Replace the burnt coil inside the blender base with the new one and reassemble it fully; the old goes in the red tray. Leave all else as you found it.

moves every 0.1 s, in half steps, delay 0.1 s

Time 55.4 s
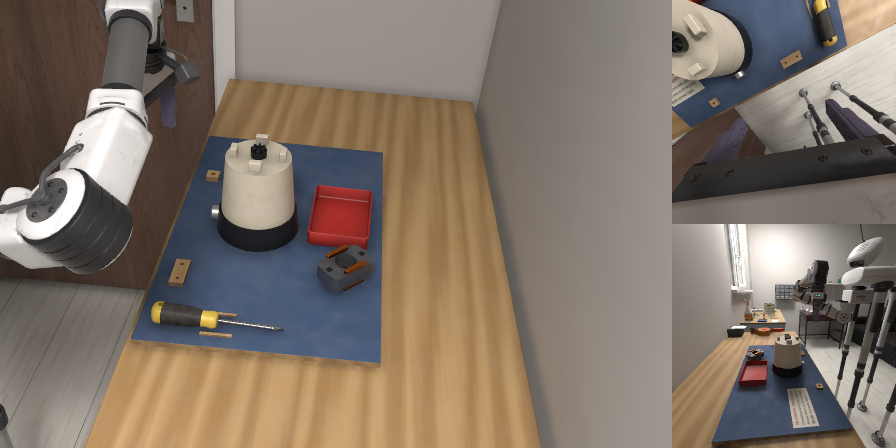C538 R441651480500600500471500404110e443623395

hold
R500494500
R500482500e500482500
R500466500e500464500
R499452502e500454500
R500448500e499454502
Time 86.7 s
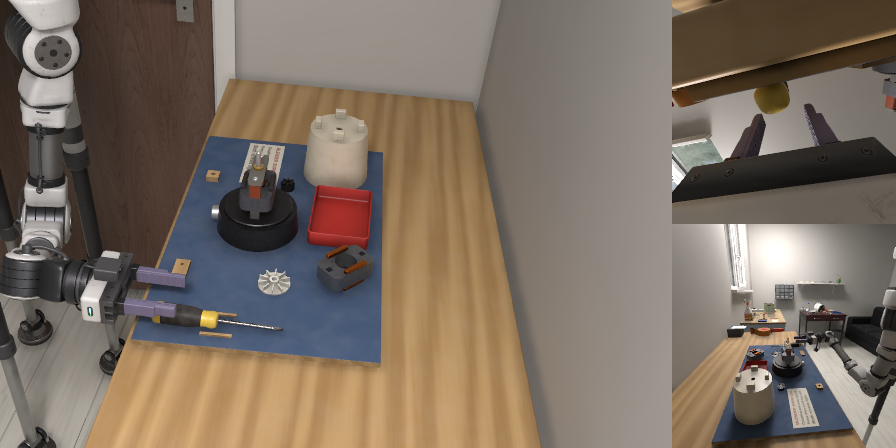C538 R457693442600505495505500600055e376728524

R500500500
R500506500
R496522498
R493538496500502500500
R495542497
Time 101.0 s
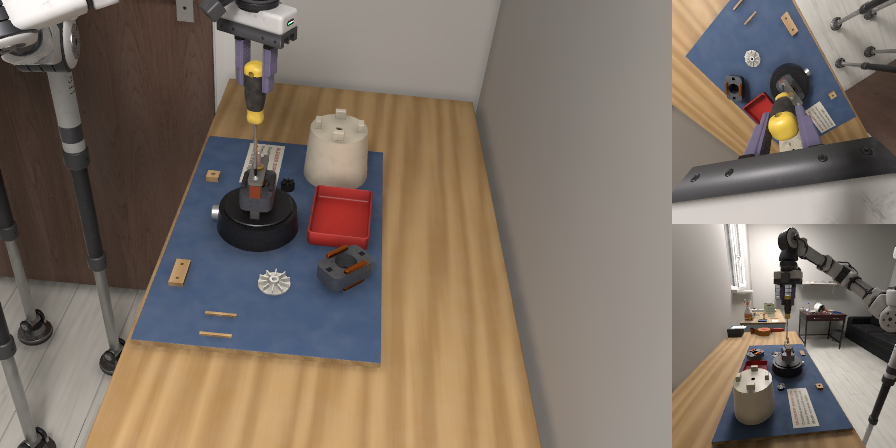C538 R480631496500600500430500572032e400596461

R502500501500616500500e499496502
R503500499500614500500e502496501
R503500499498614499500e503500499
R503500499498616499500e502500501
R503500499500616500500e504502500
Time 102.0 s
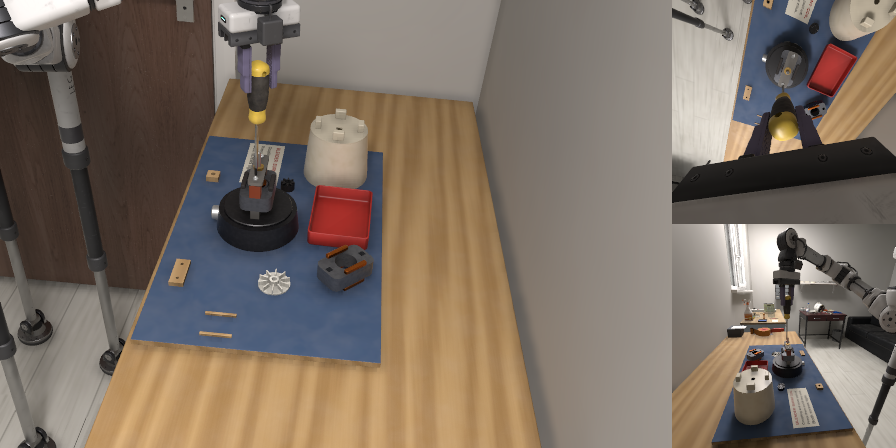C538 R481632495500600500598500521032e401597461

R499498497500614500500e497500501
R499500497500606500500e496494503
R499508497500568500500
R498516499500518500500
R501512503500458500500
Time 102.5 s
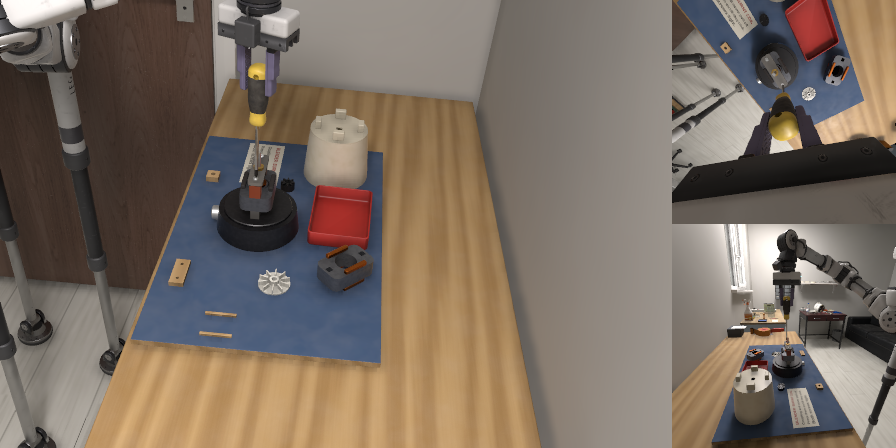C538 R481633495500600500594500466032e400596461

R502506501500410500500
R502504501500388500500
R501504503500382500500
R501504503500382500500e514526492
R501504503500382500500e506512497
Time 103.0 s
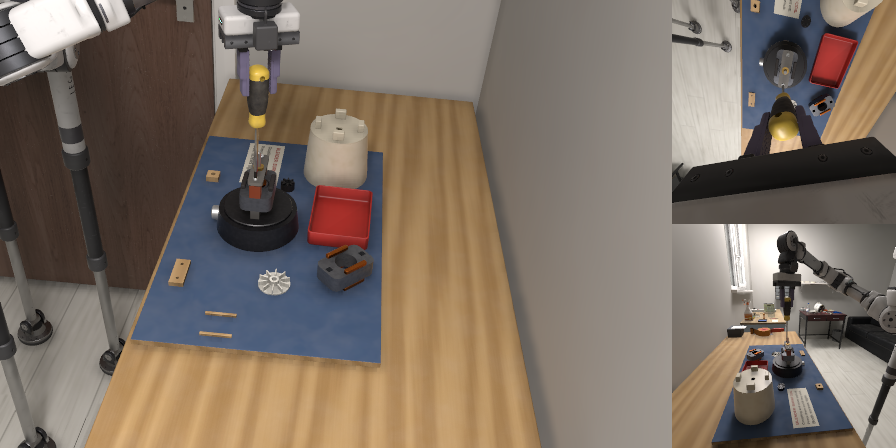C538 R481633495500600500585500553032e405605458

R499504502500382500500e498500499
R499504502500382500500e501506498
R499504502502382501500e498502499
R500504500502382501500e501504498
R498504499500382500500e499504497
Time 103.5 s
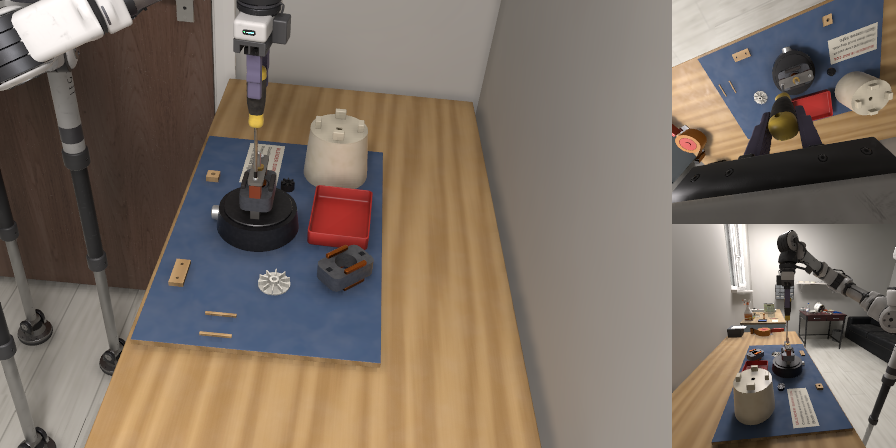C538 R481633496500600500483500599032e405605458

R497504501500382500500e496502498
R498504499500382500500e499506497
R496504498500382500500e496500500
R497504496500382500500e493496501
R497504496500382500500e498502499
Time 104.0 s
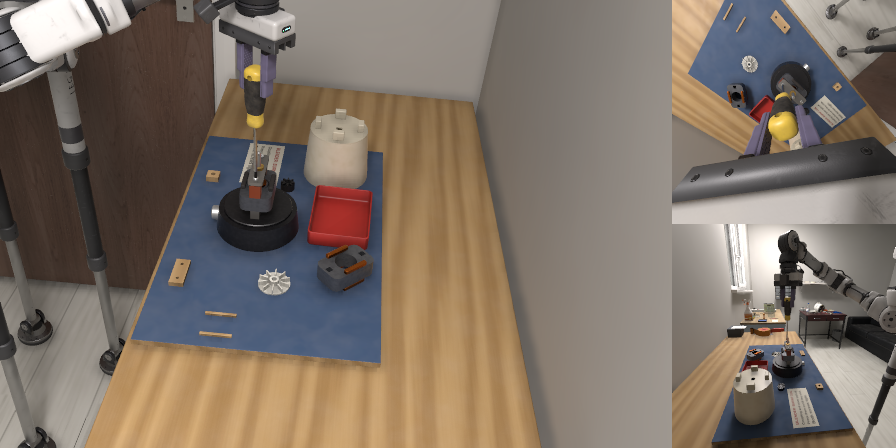C538 R480633496500600500409500542032e404605458

R499504497500382500500e497496501
R499504497500380500500e501504498
R500504496500380500500e500502500
R502504496500382500500e503504499
R502504496500382500500e500500500
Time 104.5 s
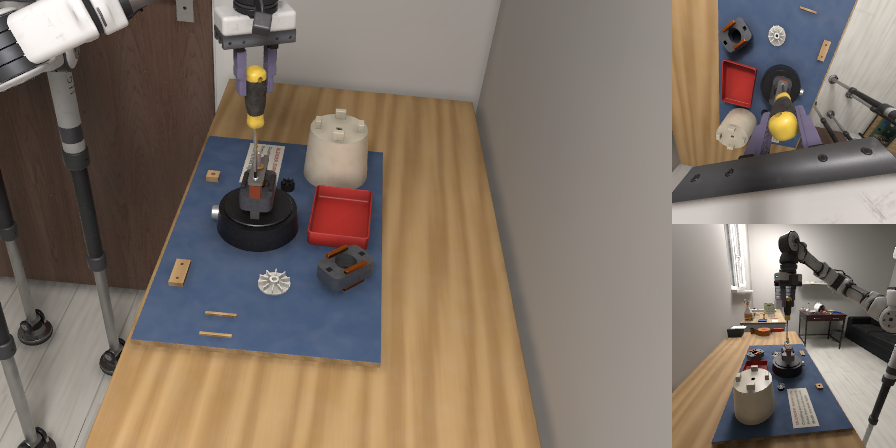C538 R480633495500600501420500440032e404606458

R502504496500390500500e495492502
R501504498500430500500e492490502
R501504498498472499500
hold
hold
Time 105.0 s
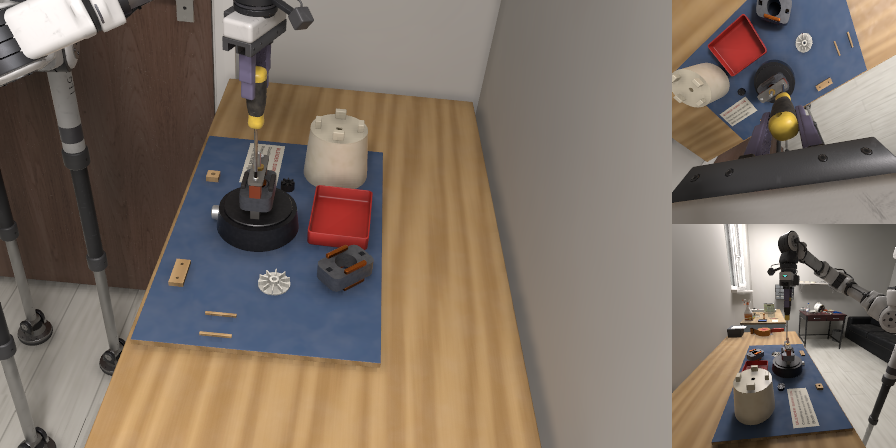C538 R480633495500600500461500408032e403604458

R501496498500504500500
R500488500500514500500
R499486502498552499500
R499492502498592499500e478450520
R499498502500610500500e485466515
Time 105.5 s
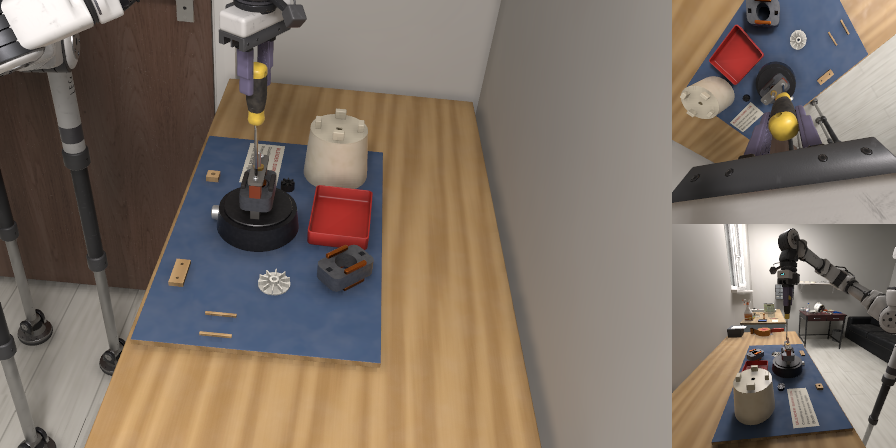C538 R480631495500600500423500436032e401598460

R501500503500614500500e492480510
R501500503500616500500e499494502
R501498503500616500500e503502499
R501500503500614500500e504502500
R502500501500614500500e502500501
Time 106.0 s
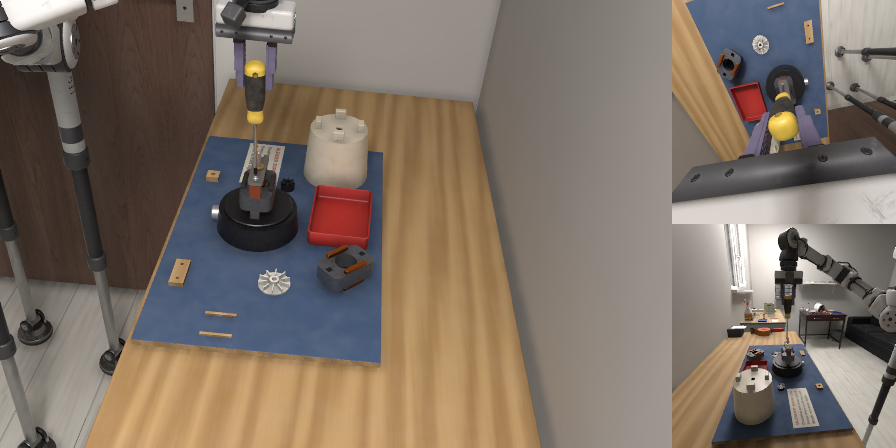C538 R480631496500600500403499526032e400596461

R502500501498616499500e504504497
R502500501498616499500e499496502
R504500500500614500500e501496503
R503498499500614500500e504502500
R503500499500616500500e503502499
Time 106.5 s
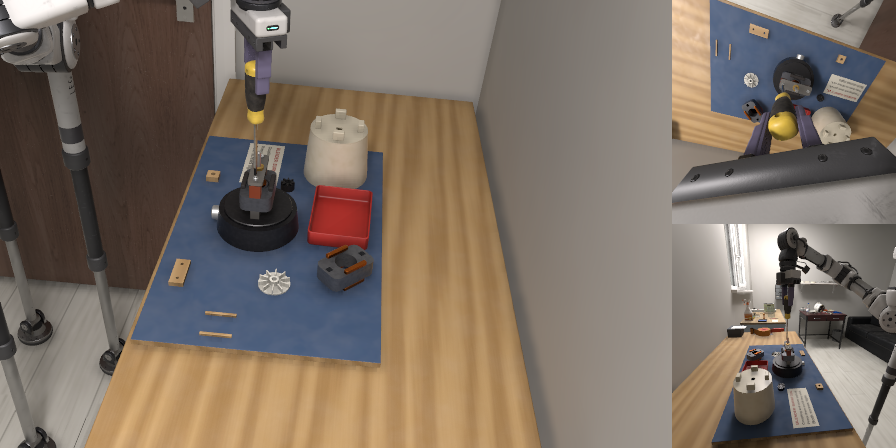C538 R481631496500600500486500599032e401596461

R503500499498616499500e503502499
R501500498498614499500e504506497
R501500498500614500500e499496502
R501500498500616500500e499496502
R501498498500616500500e503502499
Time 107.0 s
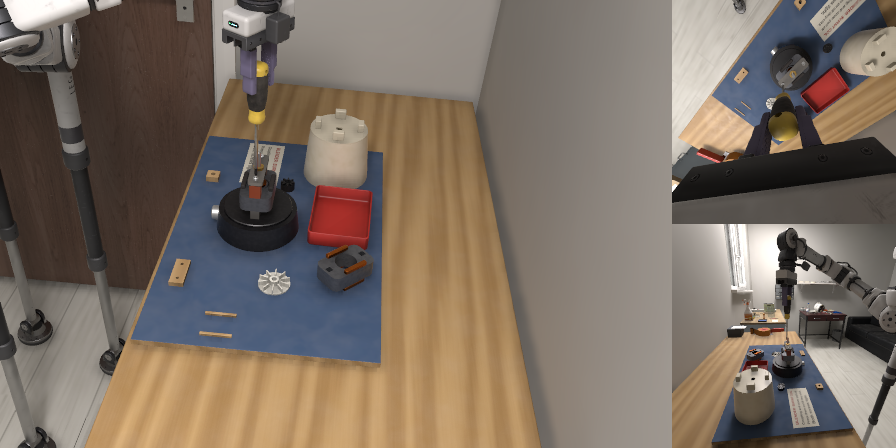C538 R481631495500600500580500560032e401596461

R501500498500614500500e497498501
R499500497500614500500e497498501
R497498496500616500500e498502499
R499500497500608500500e498502499
R498510499500568500500
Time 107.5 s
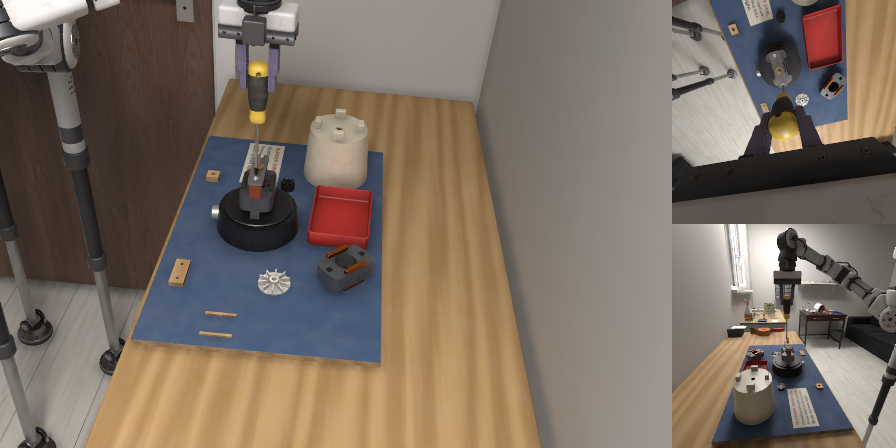C538 R481631495500600500596500472032e400596461

R500516500500518500500
R502512501500458500500
R502506501500410500500
R501504503500388500500
R501504503500382500500
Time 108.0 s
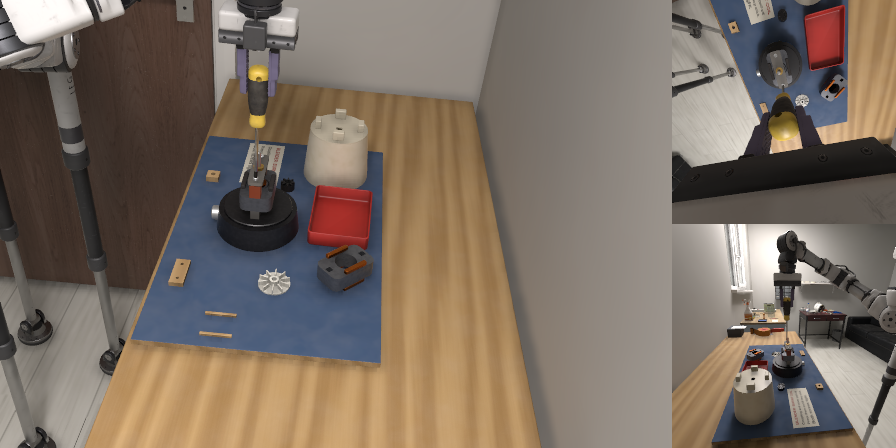C538 R481633495500600500597500524032e403602459

R501504503500382500500e510518494
R501504503500382500500e505512496
R499504502500384500500e498502499
R499504502502382501500e498502499
R498504499502382501500e498502499
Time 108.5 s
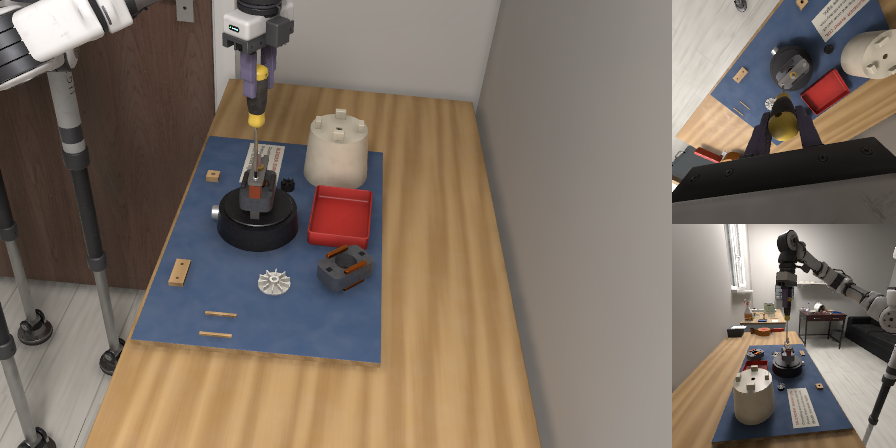C538 R481633496500600500536500593032e405605458

R497504501500382500500e498502499
R497504501500382500500e499506497
R498504499500382500500e498500499
R498504499502384501500e499506497
R498504499500384500500e496502498
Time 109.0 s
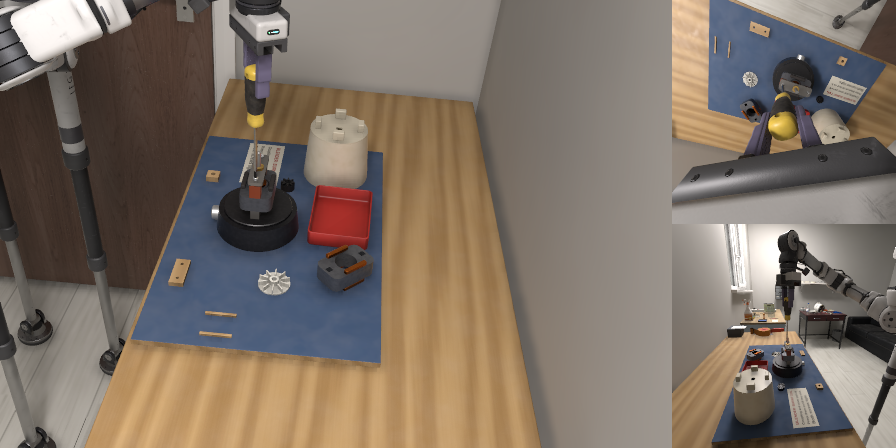C538 R480633496500600500428500569032e405606458

R498504499500382500500e498502499
R499504497500382500500e496504498
R499504497500382500500e496498500
R500504496500382500500e496500498
R500504496500382500500e496502498
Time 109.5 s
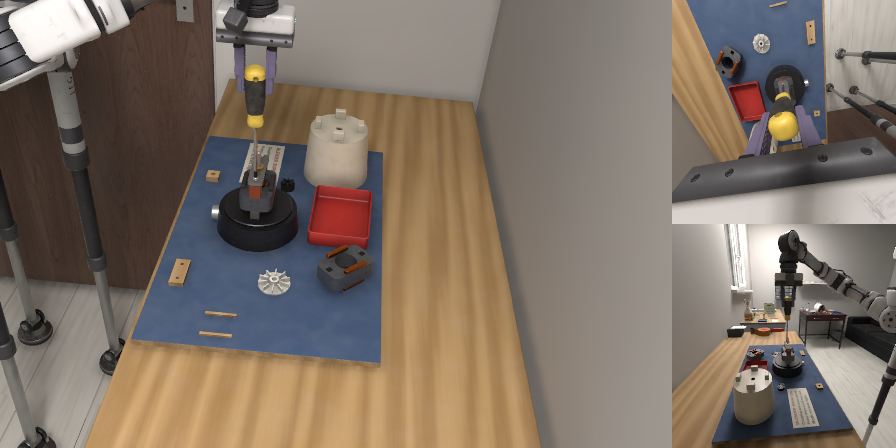C538 R480633496500600500402500480032e404605458

R500504496500382500500e497498501
R502504496500382500500e501506498
R502504496500390500500e497498501
R502504496500430500500e496492503
R501504498
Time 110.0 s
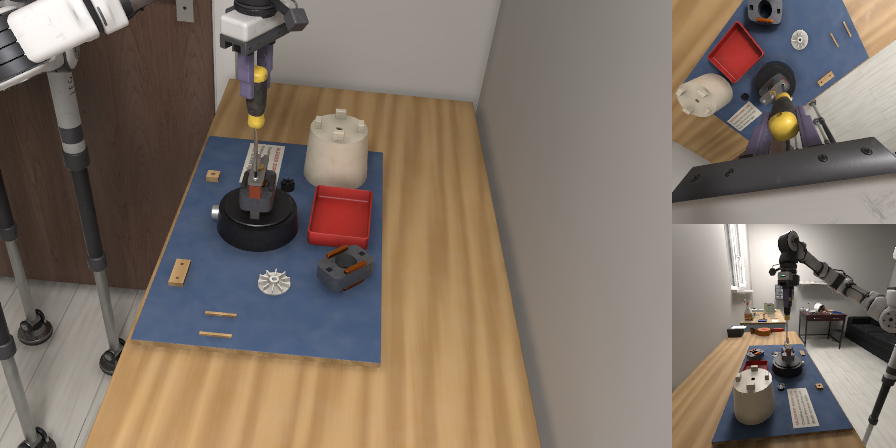C538 R480633495500600501457500410032e403605458

hold
hold
R500496500500502500500
R500488500500512500500
R500486500498552499500
R499492502498592499500e479452518
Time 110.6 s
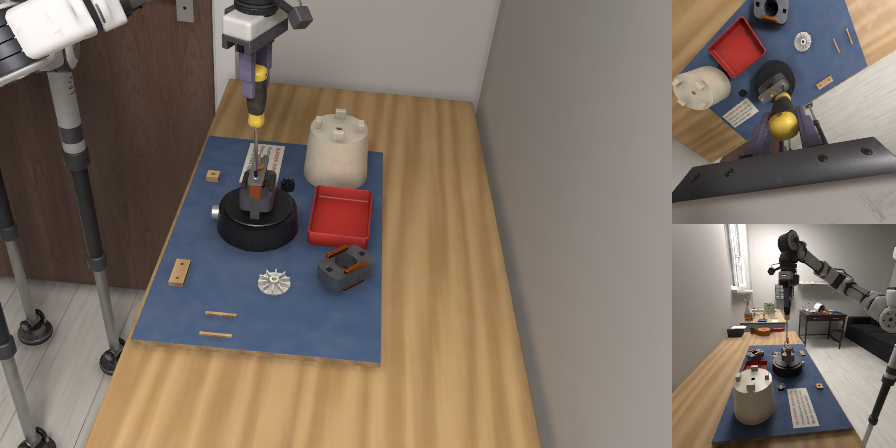C538 R480632495500600500451500413032e402602459

R499498502500610500500e480458516
R499500502500614500500e490478510
R501500503500616500500e500500500
R501500503500616500500e499498502
R502500501500614500500e499496502
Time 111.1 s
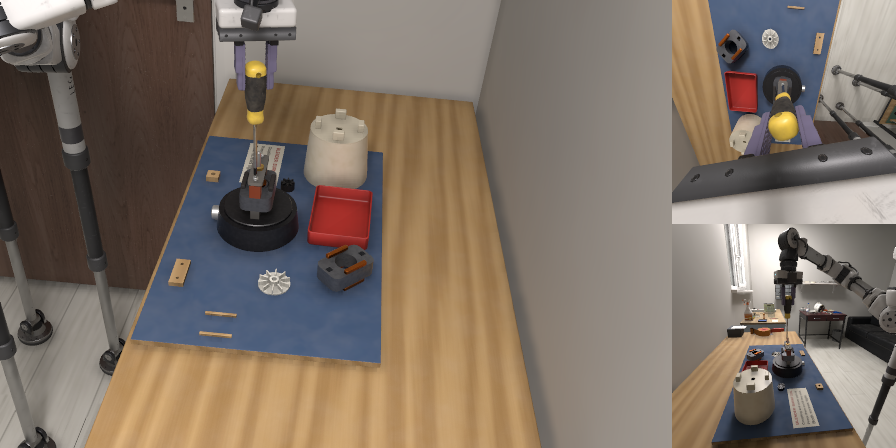C538 R480631496500600500400500497032e400596461

R502498501498614499500e503502499
R504500502498614499500e504504497
R504500502500616500500e502498501
R502500501500616500500e503502499
R502500501498614499500e504508497
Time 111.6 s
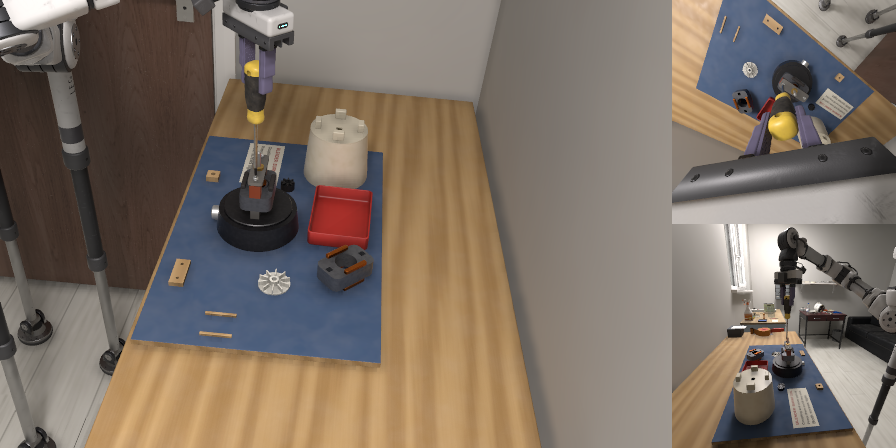C538 R481631496500600500448500586032e401596461

R503500499498614499500e501498503
R503498499500616500500e501496503
R501498498500616500500e501500498
R501500498500614500500e500500500
R502500496500614500500e501504498
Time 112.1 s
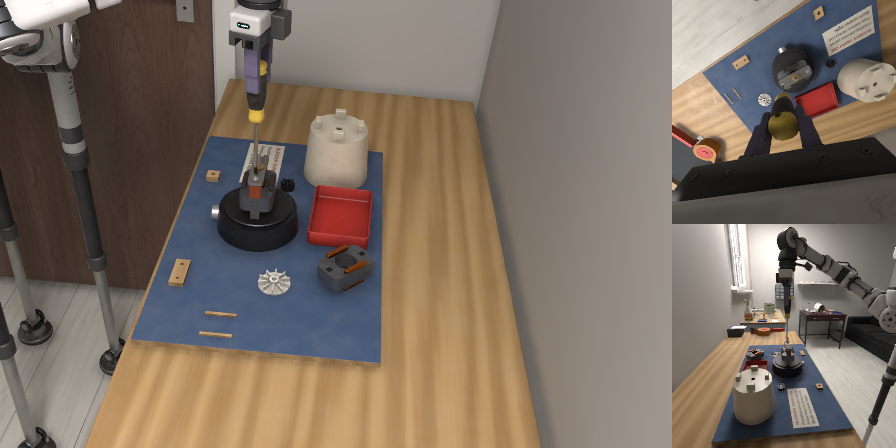C538 R481631496500600500549500587032e401596461

R501500498500616500500e499498502
R501500498500616500500e497496501
R499500497498616499500e501504498
R497498496498616499500e497498501
R498500499500606500500e498500499
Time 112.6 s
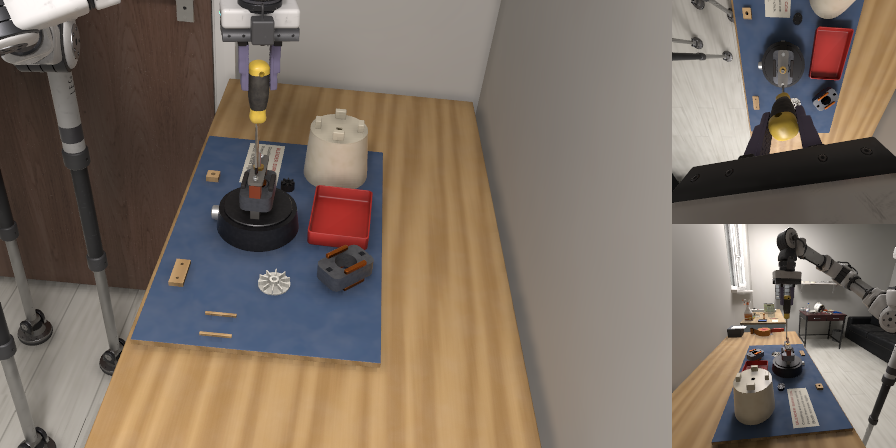C538 R481631495500600500600500499032e401596461

R498508499502568501500
R500518500500518500500
R500514500500456500500e511528488
R502504501500410500500e517534486
R504504502500388500500
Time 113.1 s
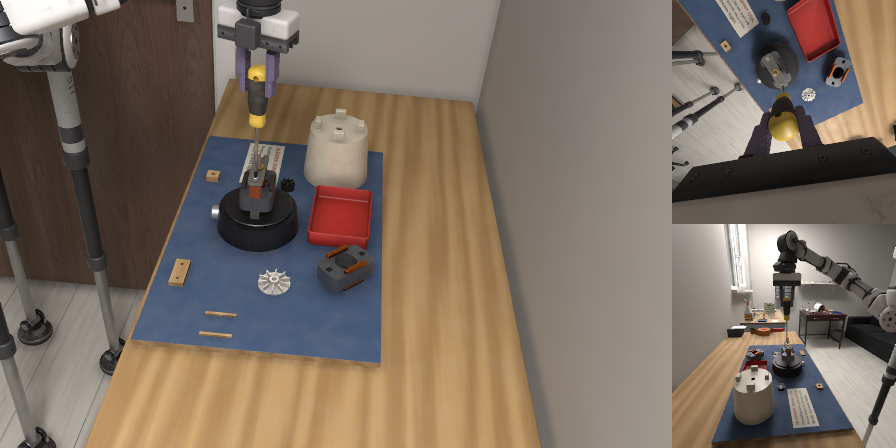C538 R481633495500600500598500481032e402600460

R501504503500382500500
R501504503500382500500e513524493
R501504503502382501500e506514497
R499504502502382501500e500502500
R499504502500382500500e499504497
